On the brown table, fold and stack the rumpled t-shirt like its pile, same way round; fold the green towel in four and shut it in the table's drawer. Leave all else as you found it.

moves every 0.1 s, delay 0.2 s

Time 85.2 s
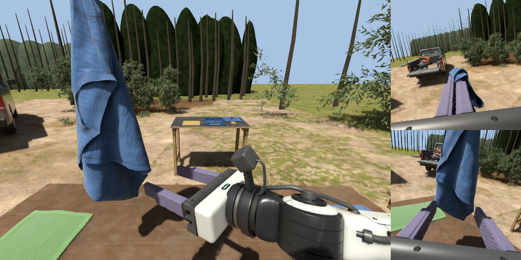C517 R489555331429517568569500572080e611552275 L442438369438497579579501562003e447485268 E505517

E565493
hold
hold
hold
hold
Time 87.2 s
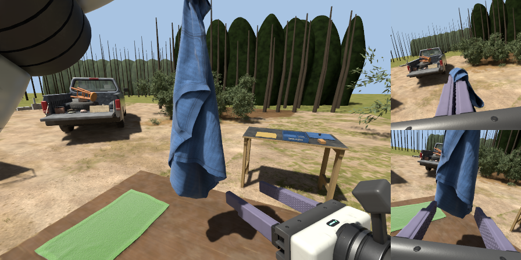C515 R528556328458517589591500543080e622553232 L498439381471497596596501529003e466486285 E526514

R500501501503501498476 L501500498
R499503503505503495500 L502500497
R497504504508505492500 L504499496
R496504506511506490500 L504500495
R496504506511506490500 L505501495
R496504506511506490500e487515515 L505500494
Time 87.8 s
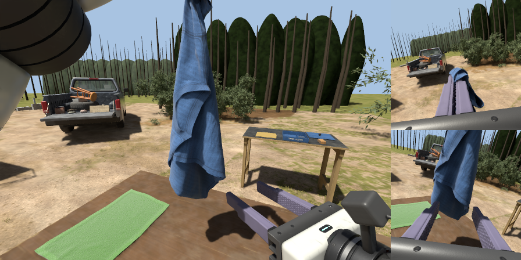C515 R527558330464512593592488537056e618558237 L499439379471497596596501529003e467486284 E526514

R497504506512506490500e486515514 L505499494
R497504506512507490500e488516513 L505499494
R496505505512507490500e486513514 L505500495
R495504505511506490500e486513512 L505500495501500499500
R496504505511506490500e487514510 L504500495
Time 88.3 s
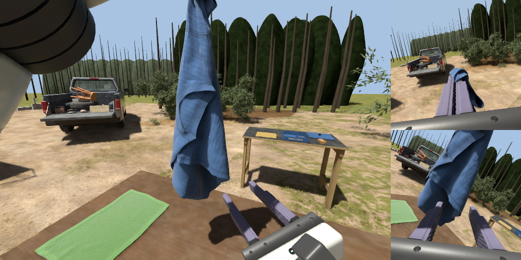C515 R525560333478495597590461518056e611566244 L502439376471497596596501529003e469486283 E526514

R496504505512506490500 L504500494
R496504505512506490500 L505500494
R496504505511507490500 L505500494
R495503504511507489500 L505500495
R495504504511506489500e486507509 L505500495
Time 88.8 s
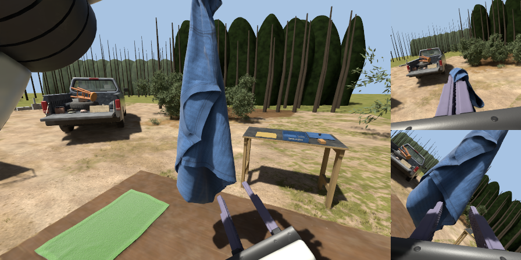C515 R522562336487477596582442497056e603574250 L505439373471497596596500529003e470485281 E526514

R495504505511506490500e486505509 L505500495
R495504504511506490500e486506508 L505500495
R495504504512506490500e485507508 L504500494
R495504504512506490500 L505500494
R494504504511506490500 L505500495
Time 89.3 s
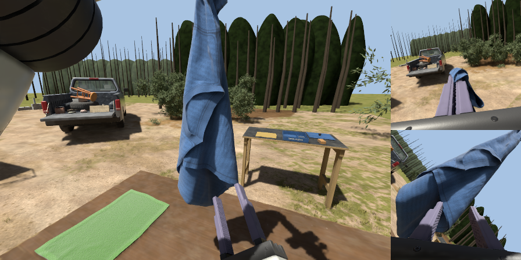C515 R520565339492458590567430474056e595578254 L507439370471497596596500529003e471485280 E526514

R494504503511506490500 L505500495500499500500
R495504503511507490500 L505500495
R494504503511507489500 L505500495
R494504504511506489500 L504500495
R494505504511506490500e484501507 L504500494
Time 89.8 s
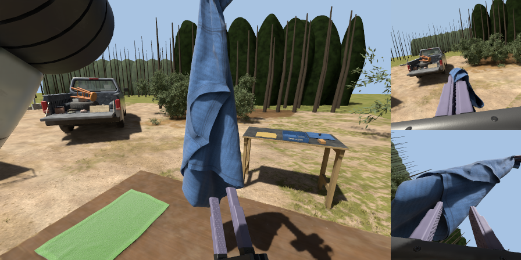C515 R516567340492440580548427450056e586582258 L510440368470497595595500530003e475486279 E526514

R494505503511506490500 L505500494
R493504503511506490500 L505500494
R493505503511506490500 L505500495
R494505503510506490500 L504500495
R495504502508505492500 L504500496
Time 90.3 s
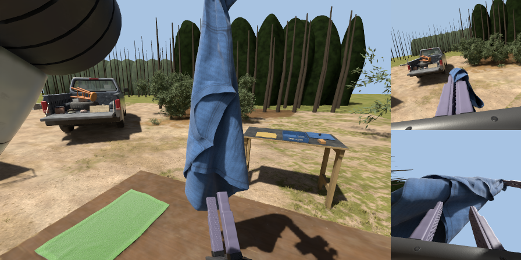C515 R513569342487426566527434430056e577584261 L513440364470497595595500530003e477486277 E526514

R496502501506504494500 L503499497
R498502501503502497500
L500500499
R500500500
hold
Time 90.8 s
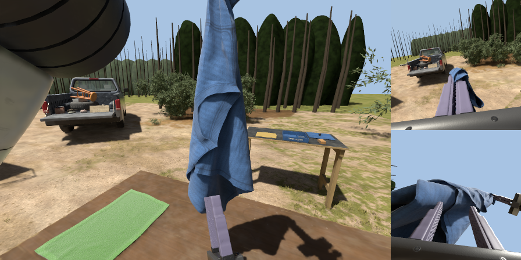C515 R511571343484421559516439423056e572585262 L514440363470497595595500530003e478487277 E526514

hold
hold
hold
L499500501
hold
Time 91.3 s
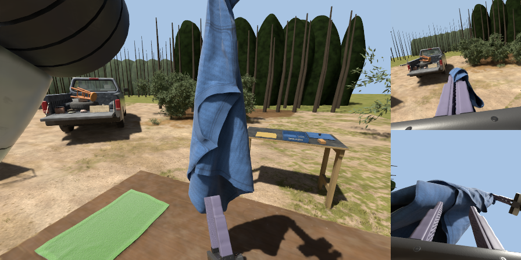C515 R511571343484421559517438423056e572585262 L514440363470497595595500530003e478487277 E526514

hold
L500499499
hold
hold
L500500500
hold
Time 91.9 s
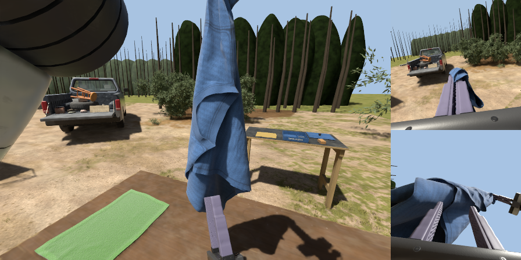C515 R511571343484421559517438423056e572585262 L514440363470497595595500530003e478487277 E526514

hold
hold
hold
hold
hold
